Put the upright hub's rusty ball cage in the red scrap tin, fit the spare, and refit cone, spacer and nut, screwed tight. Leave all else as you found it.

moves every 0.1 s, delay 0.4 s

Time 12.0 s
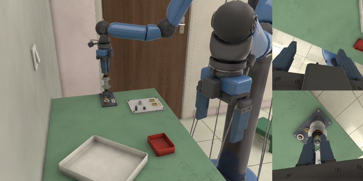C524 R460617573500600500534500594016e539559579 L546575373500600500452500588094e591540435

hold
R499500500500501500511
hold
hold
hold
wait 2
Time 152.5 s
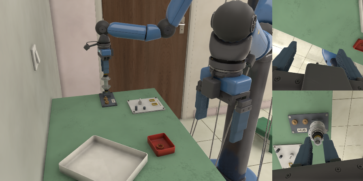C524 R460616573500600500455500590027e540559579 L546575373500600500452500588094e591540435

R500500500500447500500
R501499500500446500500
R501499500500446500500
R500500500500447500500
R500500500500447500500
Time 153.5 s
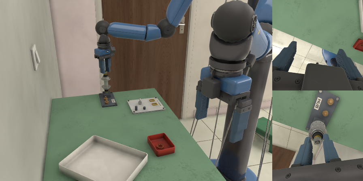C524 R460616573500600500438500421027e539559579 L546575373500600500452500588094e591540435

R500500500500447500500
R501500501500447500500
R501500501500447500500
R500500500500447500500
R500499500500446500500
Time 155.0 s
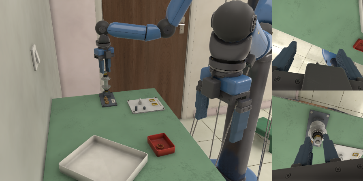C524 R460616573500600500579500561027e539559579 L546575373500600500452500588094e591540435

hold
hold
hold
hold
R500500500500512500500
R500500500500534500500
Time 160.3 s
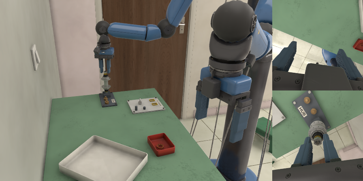C524 R460616573500600500400500501027e540559579 L546575373500600500452500588094e591540435

R500499500500447500500
R501500500500447500500
R501500500500447500500
R500500500500447500500
R500500500500446500500
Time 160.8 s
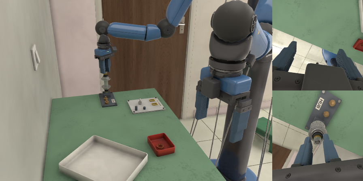C524 R460616573500600500446500416027e539559579 L546575373500600500452500588094e591540435

R500499500500447500500
R500499500500447500500
R500500500500447500500
R501500501500446500500
R500500501500446500500
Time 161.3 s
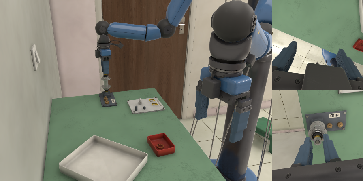C524 R460617573500600500542500409027e539559579 L546575373500600500452500588094e591540435

R500500500500447500500
R500499500500447500500
R500499500500447500500
R500500500500451500500
R501500500500469500500
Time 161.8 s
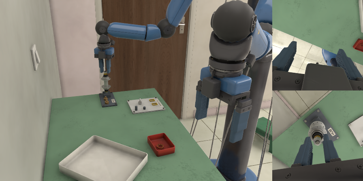C524 R460617573500600500599500488027e539559579 L546575373500600500452500588094e591540435

hold
hold
R500500500500500500473
hold
hold
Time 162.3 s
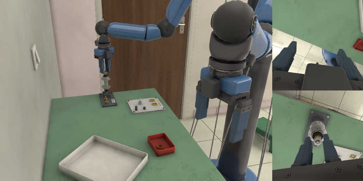C524 R460617573500600500574500568027e539559579 L546575373500600500452500588094e591540435

hold
hold
hold
R500499500500504500500
R500499500500522500500
R500499500500542500500
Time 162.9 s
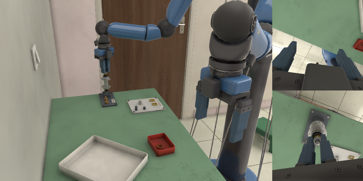C524 R460617573500600500573500569016e539559579 L546575373500600500452500588094e591540435

R500499500500551500500
R500499501500553500500
R500499501500554500500
R500499500500553500500
R500499500500553500500
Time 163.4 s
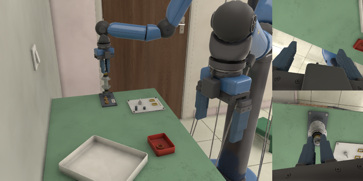C524 R460617573500600500591500541016e539559579 L546575373500600500452500588094e591540435

R501499500500553500500
R501499500500553500500
R501499500500554500500
R501499500501553500500
R501499500501553500500
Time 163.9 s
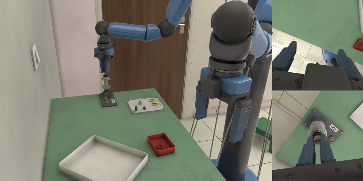C524 R460617573500600500584500445016e539559579 L546575373500600500452500588094e591540435

R501499500500553500500
R501499500500553500500
R501499500500553500500
R501499500500553500500
R501499500500554500500
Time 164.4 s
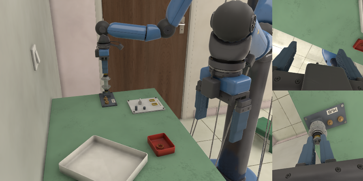C524 R459617573500600500498500400016e539559579 L546575373500600500452500588094e591540435

R501499500500553500500
R501499500500553500500
R501499500500553499500
R500499500500553499500
R500499500500553500500
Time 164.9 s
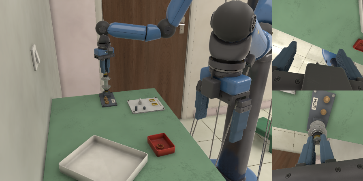C524 R460617573500600500415500448016e540559579 L546575373500600500452500588094e591540435

R500499500500554500500
R500499500500554500500
R500499500500553500500
R500499500500549500500
R500499500500531500500
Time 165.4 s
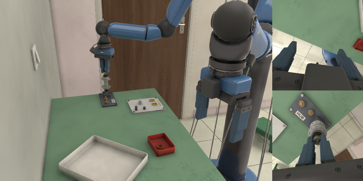C524 R460617573500600500410500544016e540559579 L546575373500600500452500588094e591540435

R500499500500511500500
hold
hold
R500499500500500500511
hold
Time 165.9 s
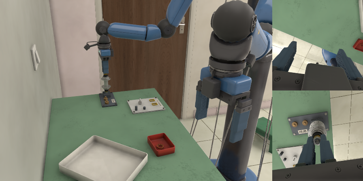C524 R460617573500600500475500597016e540559579 L546575373500600500452500588094e591540435

hold
hold
R501500500500497499500
R500500500500481499500
R500500500500463500500
R501500500500455500500
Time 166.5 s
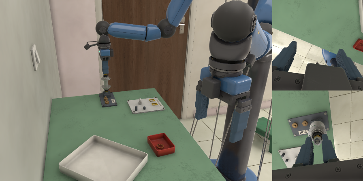C524 R460617573500600500477500597027e540559579 L546575373500600500452500588094e591540435

R501500500500454500500
R500500500500454500500
R500500500499454500500
R500499501499454500500
R500499501500454500500
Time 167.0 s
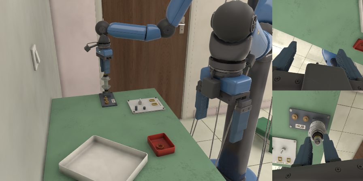C524 R460617573500600500443500582027e539559579 L546575373500600500452500588094e591540435

R501500500500454500500
R501500500500454500500
R500500500500454500500
R500500500500457500500
R500499500500473500500
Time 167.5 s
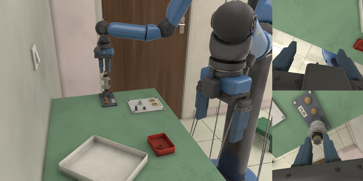C524 R460617573500600500400500501027e539559579 L546575373500600500452500588094e591540435

hold
hold
R500500500500500500473
hold
hold
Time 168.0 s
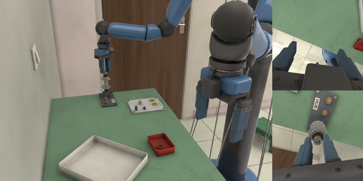C524 R460617573500600500427500432027e539559579 L546575373500600500452500588094e591540435

hold
R500500500500504500500
R500500500500523500500
R500500500500539500500
R500500500500529500500
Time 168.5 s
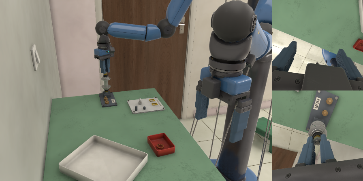C524 R460617573500600500427500431016e539559579 L546575373500600500452500588094e591540435

R500500500500512500500
hold
R500500500500503500500
hold
R500500500500504500500
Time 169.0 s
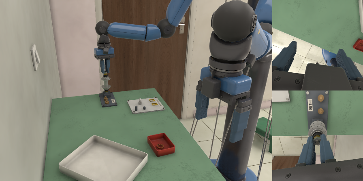C524 R460617573500600500408500460016e539559579 L546575373500600500452500588094e591540435

R500500500500513500500
R500500500500521500500
R500500500500517500500
hold
hold
R500500500500516500500
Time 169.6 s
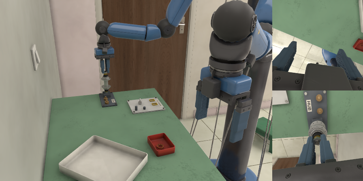C524 R460617573500600500405500469016e539559579 L546575373500600500452500588094e591540435

R500500500500526500500
R500500500500520500500
R500500500500510500500
hold
hold
